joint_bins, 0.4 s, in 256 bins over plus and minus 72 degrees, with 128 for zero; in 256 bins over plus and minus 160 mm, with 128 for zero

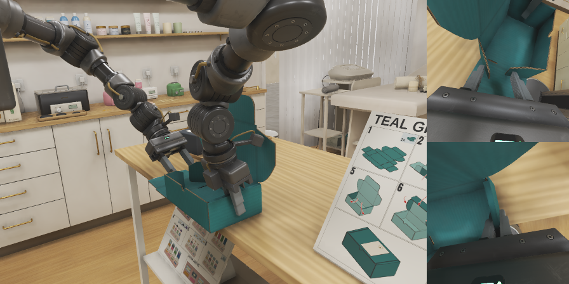R joints 82 12 -119 97 -59 -27 -6, 510 -104 926, 28 0 -96, -1 -100 0, 9. L joints 73 41 -122 93 -4 8 -120, 518 146 935, 19 -73 -66, -97 -23 -3, 58. Torso joints 905. Base. Camera 111 -651 1271, 52 81 -28, 84 -55 -5

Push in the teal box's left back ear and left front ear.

128 128 128 128 128 128 128 0 138 114 121 128 117 128 125 108 128 128 128 128
